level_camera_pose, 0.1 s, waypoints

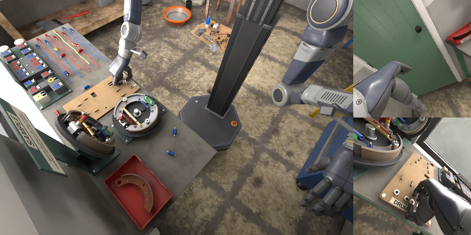R -246 643 546, 0 100 0, -70 0 -72, 11, tips 17 28 107, 18 66 107, 6 44 74, -10 40 66, -22 39 60. L 367 476 52, -17 96 -24, 56 29 77, 96, tips 15 12 123, 21 -106 124, 4 -106 125, -13 -107 122, -28 -104 102. Base. Camera 640, 2 88 48, 100 -2 0
R439661386500600500430500428011t500500500i500500500m500500500r500500500l500500500 L592619263483596476556529577096t500500500i500500500m500500500r500500500l500500500 B500500500

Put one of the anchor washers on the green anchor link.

R439661386501600499430500429011
